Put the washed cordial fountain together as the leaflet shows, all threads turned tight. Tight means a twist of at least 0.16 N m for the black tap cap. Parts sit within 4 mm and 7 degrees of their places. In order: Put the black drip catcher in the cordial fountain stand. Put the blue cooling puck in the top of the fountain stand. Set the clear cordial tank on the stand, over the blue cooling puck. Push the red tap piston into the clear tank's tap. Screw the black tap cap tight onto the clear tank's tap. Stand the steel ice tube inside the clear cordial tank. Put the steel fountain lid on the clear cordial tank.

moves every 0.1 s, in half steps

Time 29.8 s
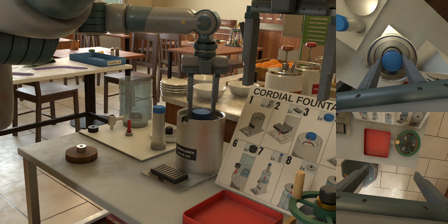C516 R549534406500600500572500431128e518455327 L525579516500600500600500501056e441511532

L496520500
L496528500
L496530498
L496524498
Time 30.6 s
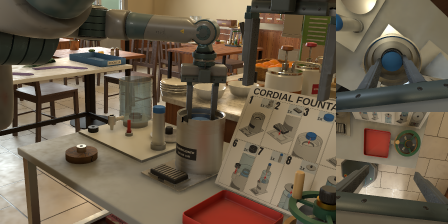C516 R549534406500600500572500431128e518455327 L525585516500600500600500501056e441514532

hold
L498498499500500500512
hold
hold
hold
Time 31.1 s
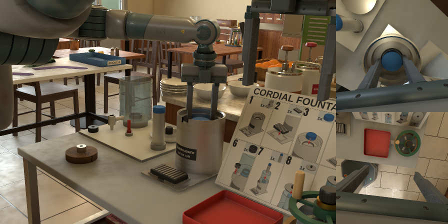C516 R549534406500600500572500431128e518455327 L525585516500600500600500501059e441514532

L496498500
hold
L496488500
L496470500
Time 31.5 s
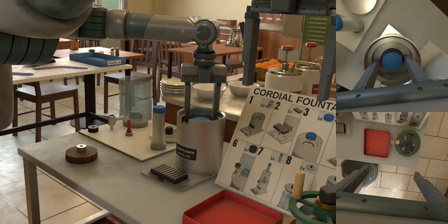C516 R549534406500600500572500431128e518455327 L525585516500600500600500501068e441514532

L496446500
L492426503500498500500
L478420521500494500500
L455424548500490500500
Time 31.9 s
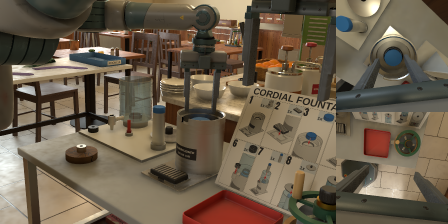C516 R549534406500600500572500431128e518455327 L523574518500600500600500503068e440509533

L430440577500482500500
L408452602500476500500
L397464615500470500500
L390470620500466500500
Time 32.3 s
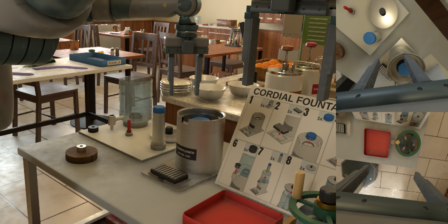C516 R549534406500600500572500431128e518455327 L510567534500600500599500516068e428504546

L390474620500464500500
L389478622500462500500
L389482622499460502500
L388484624499458502500
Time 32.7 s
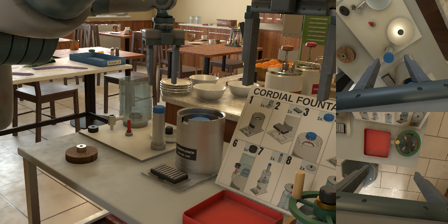C516 R549534406500600500572500431128e518455327 L493563554500600500593500537068e410503559

L388486624499458502500
L388486624500460500500
L388488624500460500500
L389492622500462500500
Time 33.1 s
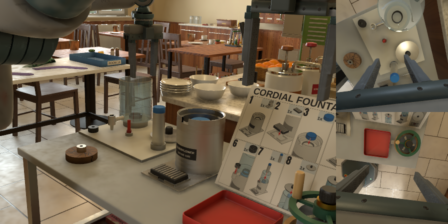C516 R549534406500600500572500431128e518456327 L476562574500600500582500557068e393502567

L391498619500466500500
L397508615500470500500
L413520597500478500500
L436530568500486500500
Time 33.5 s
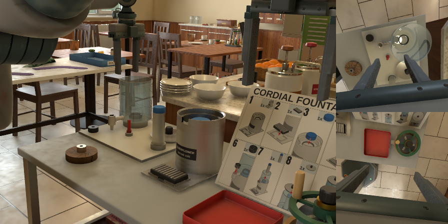C516 R549534406500600500572500431128e518456327 L460563592501600499572500569068e378503571

L461530540502492501500
hold
L493508506
hold
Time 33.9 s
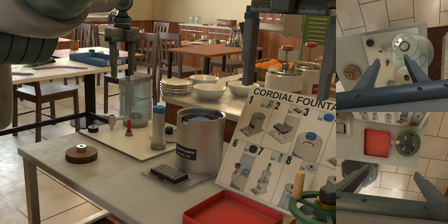C516 R549534406500600500572500431128e518456327 L457567595500600500570500571068e375505572

L498500499500500500500
hold
hold
L499514497500500500464
L499532497
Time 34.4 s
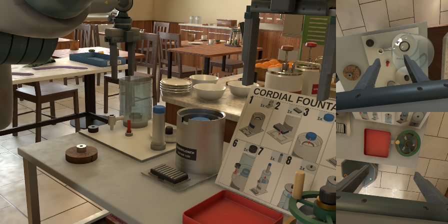C516 R549534406500600500572500431128e518456327 L457568595500600500570500571051e375506572

L501556498
L500570500e507528499
L498572499
L498560499500498500500
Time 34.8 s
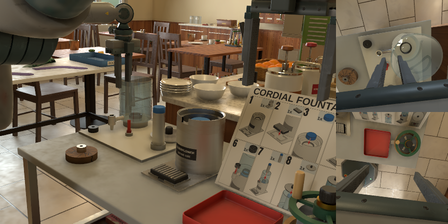C516 R549534406500600500572500431128e518456327 L458579595500600500570500571032e376510572

L496538498
L496518498
hold
hold
hold
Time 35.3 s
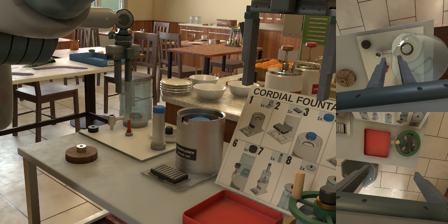C516 R549534406500600500572500431128e518456327 L457582595500600500570500572032e375512572

L498498499500500500468
hold
hold
hold
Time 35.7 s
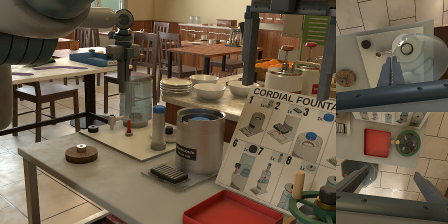C516 R549534406500600500572500431128e518456327 L458582595500600500570500572004e376512572

L498496499
L498484499
L499466497
L506436487
L515408474502500496500
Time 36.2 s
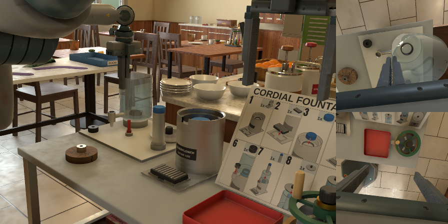C516 R549534406500600500572500431128e518456327 L458577594499600499570501572004e376510571

L528392451
L541392430
L553402412
L560414401
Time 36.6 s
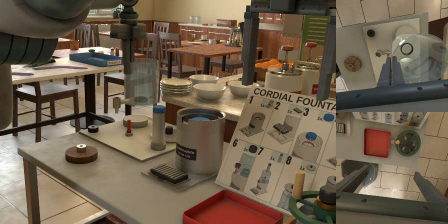C516 R549534406500600500572500431128e518456327 L465561583500600500570500572004e380502571

L565426395
L566432391501502498500
L568440388
L568444386
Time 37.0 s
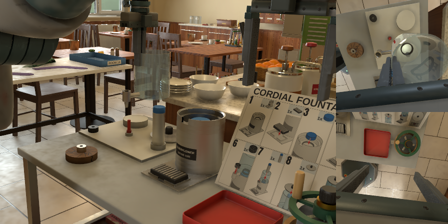C516 R549534406500600500572500431128e518456327 L476551566500600500570500571004e390497567

L569450384
L572454383
L572458383
L573462381
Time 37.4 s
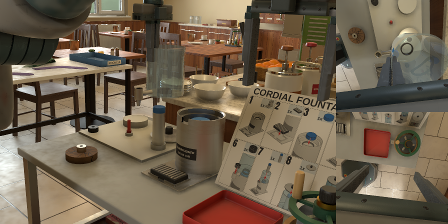C516 R549534406500600500572500431128e518456327 L488544547499600500570501571004e403492561

L571466380
L573468381
L571474380501502498500
L572478378
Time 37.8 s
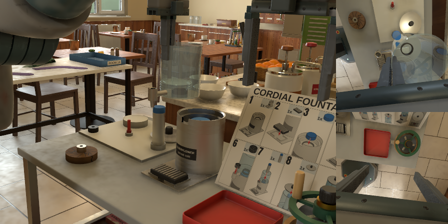C516 R549534406500600500572500431128e518455327 L500540528499600500570501571004e417489552

L571486380
L571494385
L560510400
L547522420
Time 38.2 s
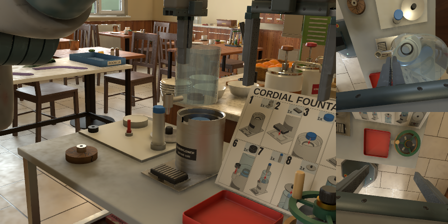C516 R549534406500600500572500431128e518455327 L511540509499600500571501571004e431487540

L528532451
L513534475
L501524492
hold
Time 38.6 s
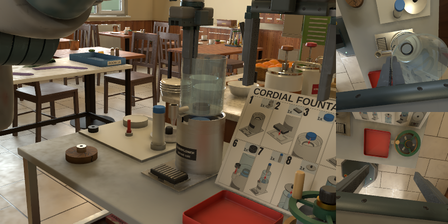C516 R549534406500600500572500431128e518455327 L514546505500600500571501571004e435490537

hold
hold
hold
hold
L497498501
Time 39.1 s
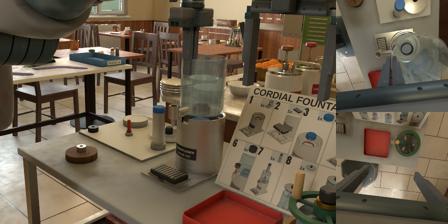C516 R549534406500600500572500431128e518455327 L514546505500600500571501571004e435491537

L497502501
L497506501
L498508499
L498510499
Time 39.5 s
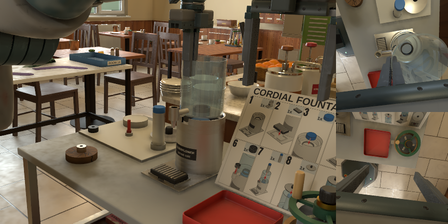C516 R549534406500600500572500431128e518455327 L514547505500600500571501571004e435492537

L496510498503500499500
L496510500
L496510500
L496510500501500498500
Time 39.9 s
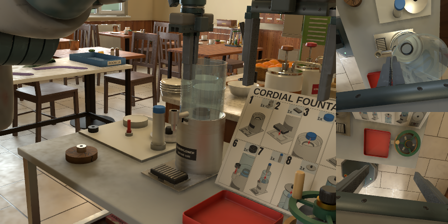C516 R549534406500600500572500431128e518455327 L514550505500600500571500571004e436493537

L496510500
L496510500
L498510499
L498506499
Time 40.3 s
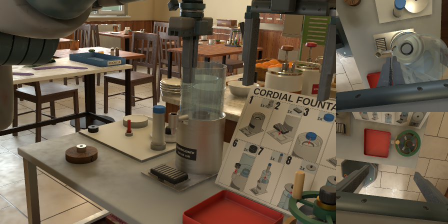C516 R549534406500600500572500431128e518455327 L514552505500600500571500571004e435494537

L498502499
hold
hold
L497500501500500500528
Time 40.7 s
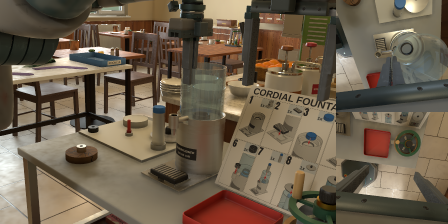C516 R549534406500600500572500431128e518455327 L514553505500600500571500571004e435495537

hold
hold
L496500498
L496488498
L496466498
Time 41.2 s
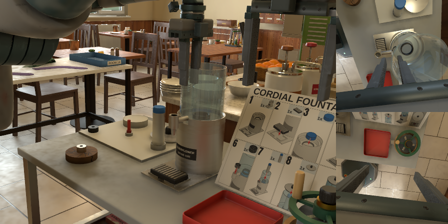C516 R549534406500600500572500431128e518455327 L514553505500600500571500571032e436495537

L496438500
L495412502
L482408516500502500500
L464420543
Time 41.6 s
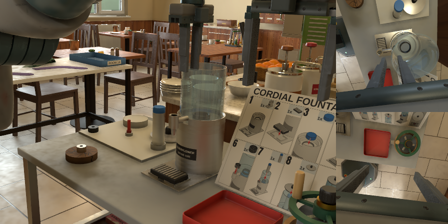C516 R549534406500600500572500431128e518455327 L514542505500600500571500571032e435488536

L443450573500506500500
L427482599500508500500
L417512612500510500500
L414536615500510500500e410526579
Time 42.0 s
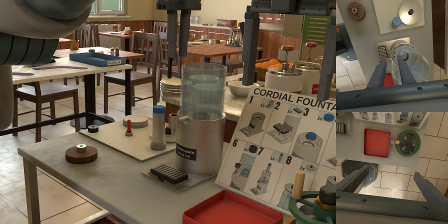C516 R549534406500600500572500431128e518455327 L504537519500600500573499568032e425486546

L414552614500512500500
L417564608500512500500
L420574605500512500500
L424582602500512500500
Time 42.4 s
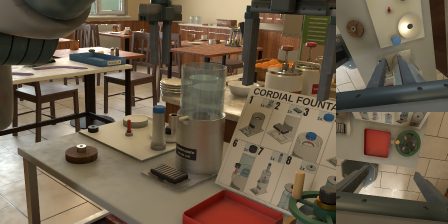C516 R549534406500600500572500431128e518456327 L491546537501600500578499563032e409492558

L425588599500512500500
L427594595500512500500
L430600592500510500500
L434604587500510500500
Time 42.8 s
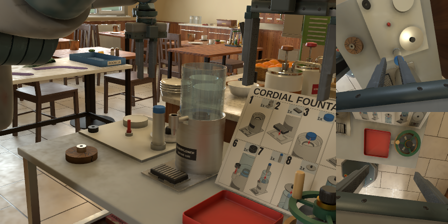C516 R549534406500600500572500431128e518456327 L480561553501600500582499558032e396502566

L436608584500508500500
L439614581500508500500
L442618575502506501500
L449622569502506501500
